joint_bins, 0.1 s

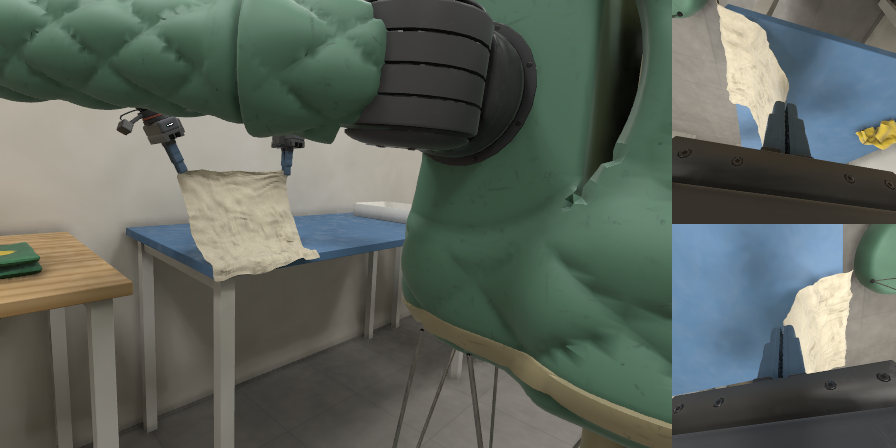R joints 109 38 -105 94 109 -84 -37, 825 -145 1029, -4 7 -100, -100 -1 4, 2. L joints 95 48 -86 96 -69 79 -41, 821 180 1028, -3 -42 -90, 100 1 -4, 2. Torso joints 581. Base. Camera -148 554 1040, 72 -68 -14, -68 -73 4

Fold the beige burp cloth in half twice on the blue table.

131 131 130 135 129 127 133 0 130 133 130 136 129 126 132 0 129 128 128 128
